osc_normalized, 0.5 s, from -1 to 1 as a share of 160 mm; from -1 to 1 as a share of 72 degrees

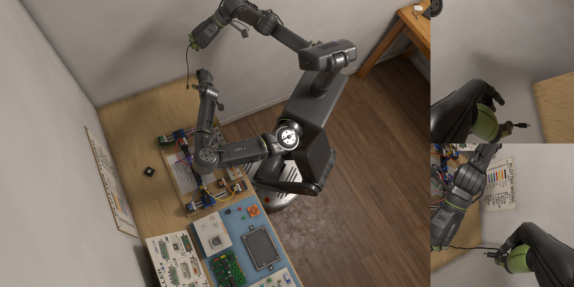R 530 79 465, 59 0 -81, 0 100 0, 0, tips 14 40 125, 16 52 126, 6 44 68, -10 41 61, -22 40 55. L 522 92 232, 72 -1 -70, 0 100 -1, 20, tips 15 -22 124, 15 -72 125, 6 -43 74, -10 -40 66, -21 -39 59. Base. Camera 68 761 1424, 17 -34 -92, -86 -51 3

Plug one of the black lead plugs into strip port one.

[0.000, 0.000, 0.000, 0.000, 0.000, 0.000, 1.00, 0.000, 0.000, 0.000, 0.000, 0.000, 0.000, 0.000, 0.000, 0.000, 0.000, 0.000, 0.000, 0.000, 0.000, 0.000, 0.000, 0.000, 0.000, 0.000, 0.000, 0.000, 1.00, 0.009, -0.121, -0.031, 0.016, 0.115, -0.032, 0.001, 0.001, -0.017, -0.003, 0.000, -0.007, 0.003, 0.002, -0.005, 0.000, 0.000, 0.000]
